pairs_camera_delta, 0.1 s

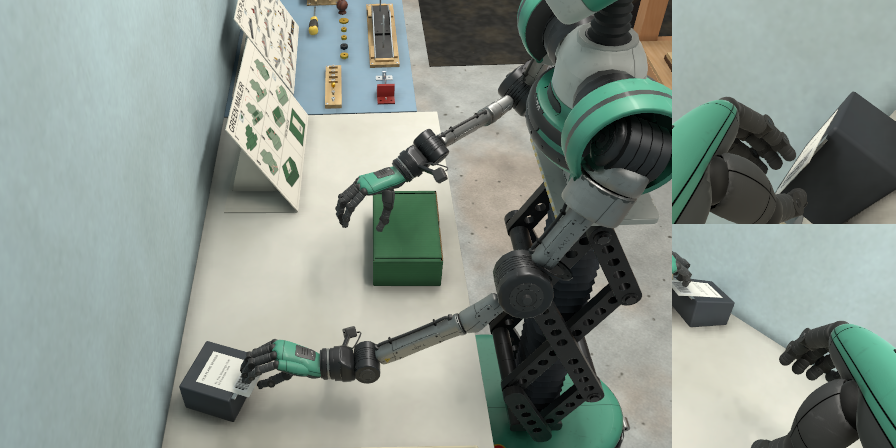R 59 -1 1612, -30 88 36, -90 -13 -42, 72, tips 15 4 124, 21 90 125, 4 91 126, -12 91 121, -27 93 108. L -157 298 1441, -76 58 31, 65 68 33, 26, tips 15 -26 125, 21 -67 125, 4 -67 125, -12 -68 122, -28 -70 109. Base. Camera 2085, -4 -72 -69

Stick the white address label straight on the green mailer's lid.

R: position x=+0 y=+0 z=+0 grip=-1 thumb thumb_x=+0 thumb_y=+0 thumb_z=+0 index index_x=+0 index_y=+0 index_z=+0 middle middle_x=+0 middle_y=-1 middle_z=+0 ring ring_x=+0 ring_y=-1 ring_z=+1 little little_x=+0 little_y=+0 little_z=+0 | L: position x=-6 y=-1 z=-1 rotation rx=+0.0 ry=+0.2 rz=-0.2 grip=-8 thumb thumb_x=+0 thumb_y=-4 thumb_z=+0 index index_x=+0 index_y=+5 index_z=+0 middle middle_x=+0 middle_y=+5 middle_z=+0 ring ring_x=+0 ring_y=+6 ring_z=+0 little little_x=+0 little_y=+5 little_z=+0 | base forward=+0 left=+0 turn_left=+0.0
